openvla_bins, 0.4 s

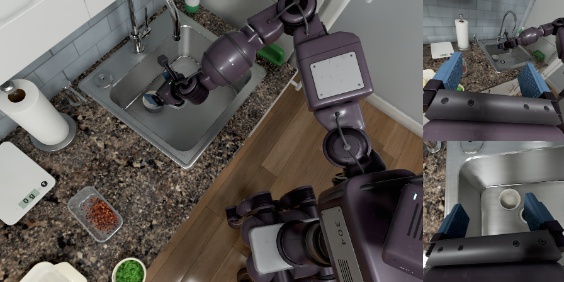R -179 -180 918, -74 -17 65, 50 -78 38, 94. L 25 306 386, -43 -84 34, 90 -35 26, 94. Camera 1802, 14 -36 -92

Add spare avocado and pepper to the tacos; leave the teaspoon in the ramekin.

done
